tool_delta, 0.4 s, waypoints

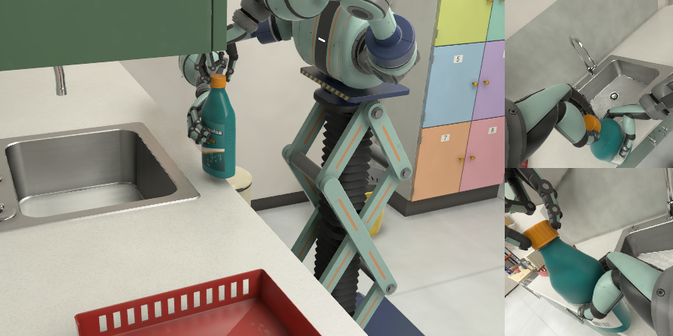R -67 618 1536, 57 44 -70, -79 4 -62, 55, tips 12 12 124, 21 81 125, 3 82 126, -12 82 122. L -71 481 1543, -1 100 1, 98 1 21, 29, tips 16 -23 124, 23 -66 125, 6 -70 124, -10 -43 56. Camera 748, 1 42 91, 100 -3 0

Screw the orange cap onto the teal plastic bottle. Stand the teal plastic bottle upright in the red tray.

R501500499500500500485t503535492i501481497m500488498r501494499 L499503502500501574485t502469490i498514496m500516494r500500500
